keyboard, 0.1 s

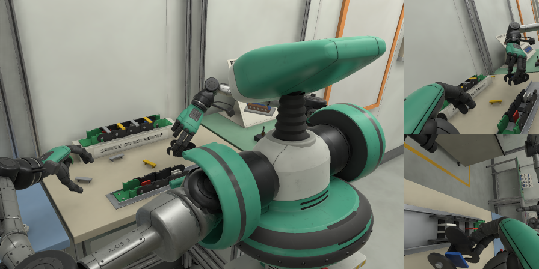R -58 586 1075, -53 85 8, -14 0 -99, 48, tips 15 15 124, 23 78 125, 6 77 125, -10 42 56, -22 41 51. L -289 527 791, 44 80 41, -5 48 -87, 72, tips 15 -3 124, 24 -90 126, 6 -90 126, -10 -41 66, -21 -40 59. Base. Camera 1562, 2 45 89, 100 -4 0

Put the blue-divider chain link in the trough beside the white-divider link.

R> d3 s6 q6 x15 L> x1
